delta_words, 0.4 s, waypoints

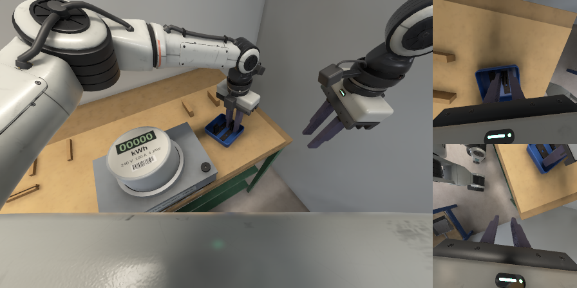R 267 333 234, 0 100 0, 0 0 100, 35. L 63 434 359, 0 100 0, 76 0 -65, 23. Base. Head 0 57. Camera 474, 0 84 54, 100 0 0

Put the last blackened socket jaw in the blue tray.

R open 53 L up 50 tipaway 0 B500500500 E500499
